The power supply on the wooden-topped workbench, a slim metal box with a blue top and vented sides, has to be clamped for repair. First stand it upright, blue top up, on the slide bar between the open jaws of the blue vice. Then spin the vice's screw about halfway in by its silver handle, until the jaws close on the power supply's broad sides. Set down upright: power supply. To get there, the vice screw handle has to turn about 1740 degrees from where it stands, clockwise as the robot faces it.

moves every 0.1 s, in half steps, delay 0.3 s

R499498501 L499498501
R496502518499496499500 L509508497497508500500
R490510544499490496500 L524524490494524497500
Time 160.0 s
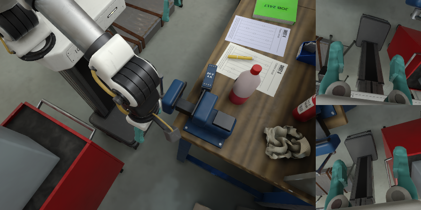C563 R489613292500600500451500413072e433524334 L508608392500600500451500413072e455510429

R485518573499482493500 L544542482489540494500
R481522595497478491500 L557554478484552493500
R480526607496474490500 L565560472482558493500
R478528612496472490500 L568562472482562493500
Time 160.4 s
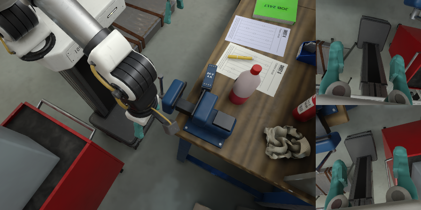C563 R488614297502600500454501411072e432522336 L511611391500600498443499418072e457511427

R478528612499474490500 L568564472482562493500
R477526610499474490500 L567564471482562493500
R478524603499476490500 L567564471480562491500
R480522593497476491500 L567564471480562491500
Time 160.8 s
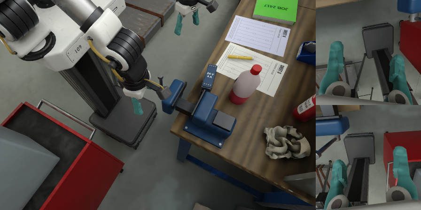C563 R484620316509600498470500405072e427517343 L523623386501599487417493445072e471516423

R483520582499480493500 L565566472480562491500
R487516566500484494500 L562566472480562491500
R490510544500490497500 L558562473482558493500
R494504523 L552556476484552493500
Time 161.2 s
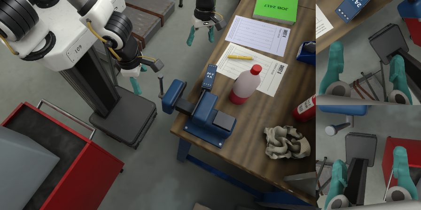C563 R481625335515599498485500401072e423514349 L536635380497597476402493484072e488528423

L543546480486544494500
L531538483489536494500
R496498499 L521526490492526494500
hold
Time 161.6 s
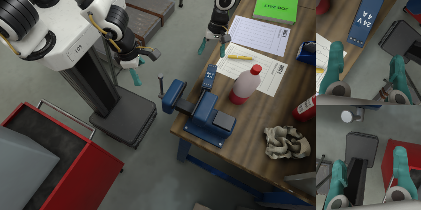C563 R480627343517599498491500400072e423513352 L548648375489594467403497524072e504548426

L501502499
hold
hold
hold
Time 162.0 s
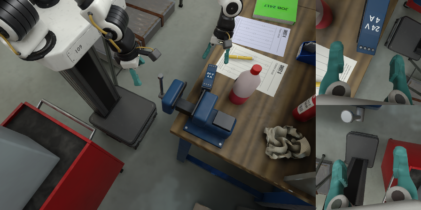C563 R479627343517599498491500400072e422513352 L551652373487593465406500535072e507554427

hold
R497498500 L497496500
L496494499
hold
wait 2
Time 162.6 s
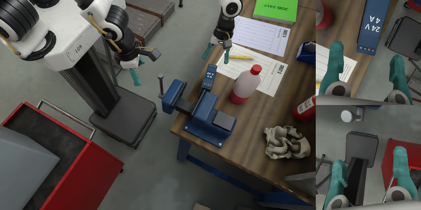C563 R479626343517599498491500400072e423513352 L551652373487593465406500535072e507555427

L497502497
L492522483
L486544466
L480560452
L479562448500500500500
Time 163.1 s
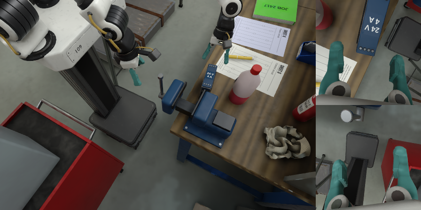C563 R479626343517599498491500400072e422513352 L551652373487593465406500534072e506554427

L482552456
L485540467
L490522482
hold
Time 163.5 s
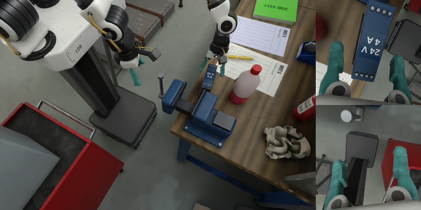C563 R479626343517599498491500400072e422513352 L548663364487593465406500535072e508562421

hold
L499498501500500500460
L499498501500500500460
L497498500500500500460
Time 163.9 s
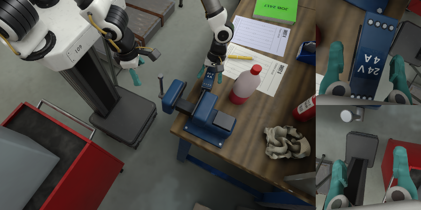C563 R479626343517599498491500400072e422513352 L546667360487593465406500535072e508567417

L497498500
hold
L499498501500500500473
hold
hold
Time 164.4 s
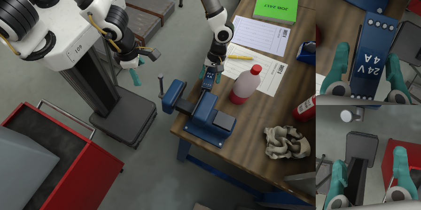C563 R479626343517599498491500400072e422513352 L546667360487593465406500535043e508567417

hold
hold
hold
hold
L497476503
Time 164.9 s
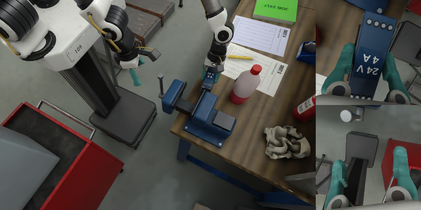C563 R479626343517599499491500400072e422513352 L546667360487593465406500535039e508567417

L494452503500502500500
L489426503499506499500
L479414507500514500500
L472414508500518500500
L472420508500520500500
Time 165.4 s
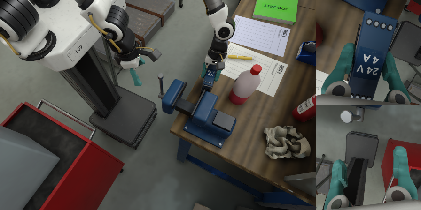C563 R480627343517599499491500400072e422513352 L546663361487593465406500535039e507564418

L473436507500518500500
L480448506500514500500
L486468503500508500500
L493484501
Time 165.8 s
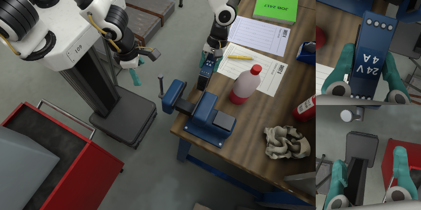C563 R479626343517599498491500400072e422513352 L541648362483593467411500545039e505552421

hold
hold
L485494476
L469494452
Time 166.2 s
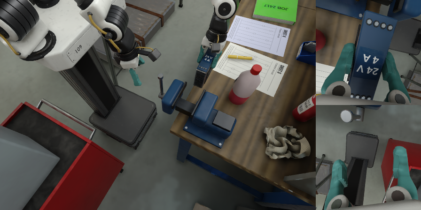C563 R479626343517599498491500400072e422513352 L540643363482593468413500549039e503547423

L452494423
L445494411
L441494404
L444494406
L450496418
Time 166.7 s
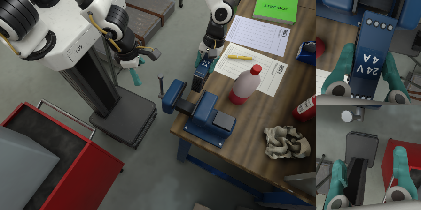C563 R479626343517599498491500400072e422513352 L535643355482593468413500549039e502547418

L458500432
L469510452
L479520470
L489520489
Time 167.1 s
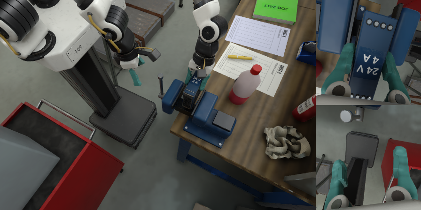C563 R479626343517599498491500400072e422513352 L525643337482593468413500549039e498549407

L496514499
hold
hold
hold
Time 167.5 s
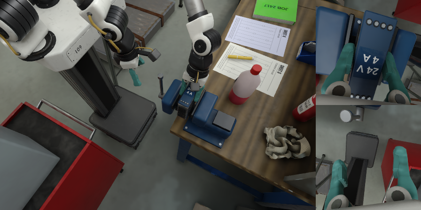C563 R479626343517599499491500400072e422513352 L521647330482593468413500549039e497553402

hold
L499496501500500500500
hold
hold
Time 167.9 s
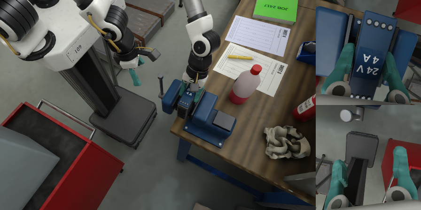C563 R479626343517599499491500400072e422513352 L521647330482593467413500549039e497554402

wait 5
L499498501500500500533
L499500501
L497502503
hold
hold
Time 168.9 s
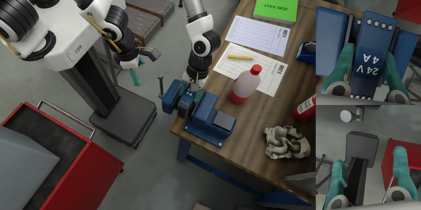C563 R479626343517599499491500400072e422513352 L521647330482593467413500549039e497554402

hold
R500504503500500497485 L499498501
R504526510499500490500
R510552516499498482463
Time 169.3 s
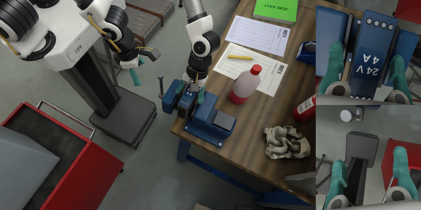C563 R479626343517599499491500400072e422513352 L521648330482593467413500549072e497554402

R515578524497498472500 L499498501
R522594528497498466460 L500490503
R524602533497500463460 L501466504
R524600533497500460469 L503440511
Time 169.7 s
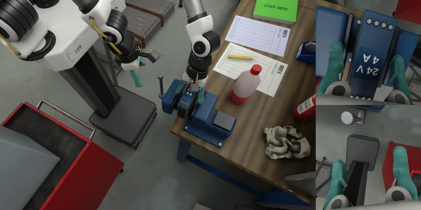C563 R481633344524597498492500400064e429517351 L521648330482593467413500549072e497554402

R522586531496502456500 L506418525
R522570528493504450500 L510414547
R522546526490510445500 L517430576
R522524523489514438500 L521454598
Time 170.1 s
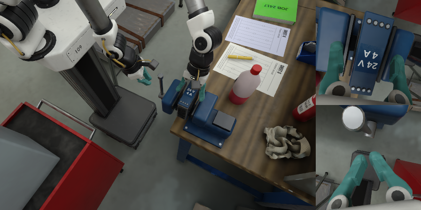C563 R485650349543590497492500400000e444527353 L521643331482593467413500549072e496550403

R524510521489516435500 L523474612
R525504520489516435500 L525482613
R525502517489516438500 L522484610
R528502511490514445500 L522486605
